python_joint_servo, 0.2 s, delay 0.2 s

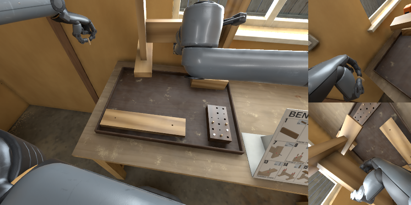R joints 91 48 -78 122 42 -74 -93, 605 49 1229, 96 28 0, 1 -1 -100, 63, tips 17 11 124, 28 91 125, 6 91 125, -17 91 121. L joints 92 99 -98 96 106 -42 1, 611 471 1120, 1 0 -100, -98 19 -1, 0, tips 17 -35 107, 25 -54 108, 6 -45 63, -14 -42 57. Torso joints 718. Base. Camera 123 20 1463, 57 17 -80, 29 -96 0
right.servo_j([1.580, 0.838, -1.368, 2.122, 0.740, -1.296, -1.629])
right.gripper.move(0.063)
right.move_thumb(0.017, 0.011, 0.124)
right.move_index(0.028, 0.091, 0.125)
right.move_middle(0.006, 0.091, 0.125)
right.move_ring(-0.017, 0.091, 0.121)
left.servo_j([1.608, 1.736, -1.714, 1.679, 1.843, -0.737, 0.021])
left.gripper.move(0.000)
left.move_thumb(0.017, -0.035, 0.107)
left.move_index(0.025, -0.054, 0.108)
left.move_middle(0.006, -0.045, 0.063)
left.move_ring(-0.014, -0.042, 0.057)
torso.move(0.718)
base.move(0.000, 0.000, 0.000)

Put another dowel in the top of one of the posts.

right.servo_j([1.614, 0.538, -1.435, 1.911, 0.675, -1.332, -1.535])
right.gripper.move(0.048)
right.move_thumb(0.022, 0.056, 0.110)
right.move_index(0.025, 0.056, 0.120)
right.move_middle(0.006, 0.070, 0.121)
right.move_ring(-0.016, 0.083, 0.121)
left.servo_j([1.608, 1.744, -1.714, 1.692, 1.834, -0.737, 0.030])
left.move_thumb(0.018, -0.040, 0.104)
left.move_index(0.025, -0.048, 0.105)
left.move_ring(-0.013, -0.042, 0.058)
